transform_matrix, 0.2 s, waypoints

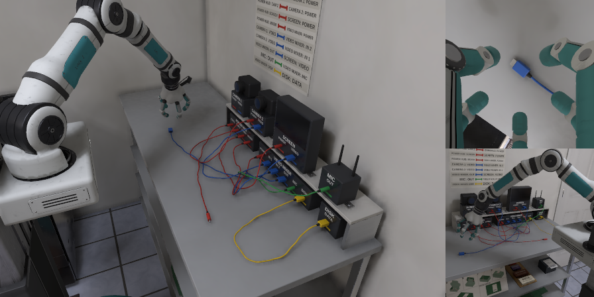R 530 541 127, 12 40 -91, -48 -78 -41, 72, tips 0 -44 147, 42 -14 147, 26 36 147, -26 36 147, -42 -14 147. Base. Camera 207 -767 755, 33 78 -53, 92 -39 0
matrix: 0.871 -0.478 0.117 0.530 -0.481 -0.778 0.405 0.541 -0.103 -0.409 -0.907 0.127; gripper: 0.072; thumb: 0.000 -0.044 0.147; index: 0.042 -0.014 0.147; middle: 0.026 0.036 0.147; ring: -0.026 0.036 0.147; little: -0.042 -0.014 0.147
base: 0.000 0.000 0.000

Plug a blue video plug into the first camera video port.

matrix: 0.948 -0.318 0.014 0.514 -0.312 -0.920 0.238 0.554 -0.063 -0.230 -0.971 0.107; middle: 0.026 0.035 0.147
